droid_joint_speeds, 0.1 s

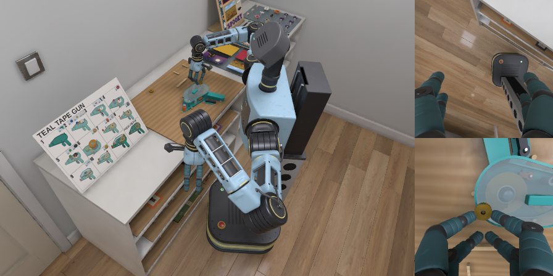R joints 73 101 -79 122 -90 83 140, 341 -429 67, 0 0 -100, 48 88 0, 19, tips 17 -18 130, 19 17 130, -19 9 130, -19 -9 130. L joints 168 85 -131 127 -61 115 -44, 302 329 274, 0 0 -100, 0 -100 0, 112, tips 19 66 131, 19 -66 131, -19 -66 131, -19 66 131. Torso joints 624. Base. Camera 278 882 1064, -1 -66 -75, -100 -5 6

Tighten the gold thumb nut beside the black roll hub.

[0.00, -0.01, 0.00, -0.01, 0.00, 0.00, -0.01, 0.70, 0.000, -0.038, 0.006, 0.000, 0.036, 0.006, 0.000, 0.050, 0.004, 0.000, -0.058, 0.004, -0.01, -0.02, 0.00, -0.01, 0.00, -0.01, 0.00, 0.00, 0.000, 0.000, 0.000, 0.000, 0.000, 0.000, 0.000, 0.000, 0.000, 0.000, 0.000, 0.000, 0.000, 0.000, 0.000, 0.00]
